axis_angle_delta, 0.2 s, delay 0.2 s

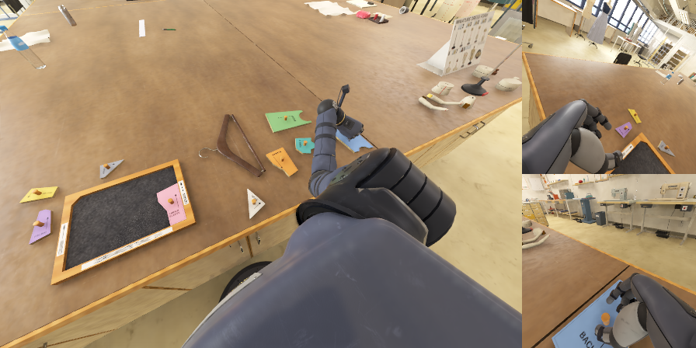R 264 -784 49, 9 -63 -77, -99 -15 0, 23, tips 16 20 125, 15 73 126, 7 43 74, -10 40 66, -21 39 59. L 469 424 247, 63 -62 -47, -66 -74 11, 23, tips 15 -20 124, 15 -73 125, 6 -44 74, -10 -40 66, -22 -39 60. Base. Camera 102 -49 595, 41 -39 -82, -69 -72 0

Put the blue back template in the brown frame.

right position: -0.2 -0.3 -1.6; gripper: 1.1; thumb: -0.1 0.9 0.0; index: 0.0 -1.0 0.0; middle: 0.0 0.0 0.0; ring: 0.0 0.0 0.0; little: 0.0 0.0 0.0
left position: 0.0 -0.1 0.0; gripper: 2.3; thumb: 0.0 0.0 -0.1; index: 0.0 0.0 0.0; middle: 0.0 0.0 -0.1; ring: 0.0 0.0 0.0; little: 0.0 0.0 0.0
base: 0.0 0.0 0.0
